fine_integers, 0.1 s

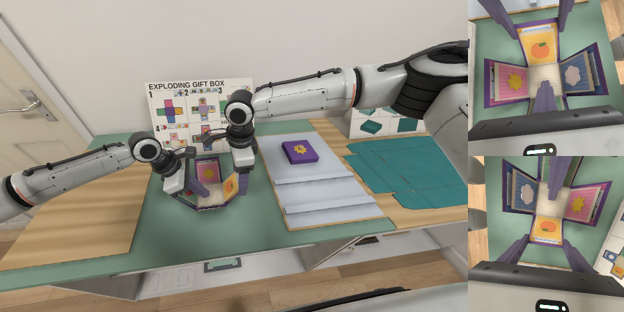R 466 -88 73, 1 -2 -100, 100 -1 1, 89. L 468 32 18, 0 -43 -90, -100 1 -1, 0. Base. Head -10 45. Camera 149 -14 506, 70 -12 -71, -17 -98 0
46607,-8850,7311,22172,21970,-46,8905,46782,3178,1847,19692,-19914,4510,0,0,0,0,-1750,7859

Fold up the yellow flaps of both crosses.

46606,-7741,7911,22216,22036,1,7939,46789,3175,1348,19716,-19897,4478,43,-4,-2,-1,-1748,7859
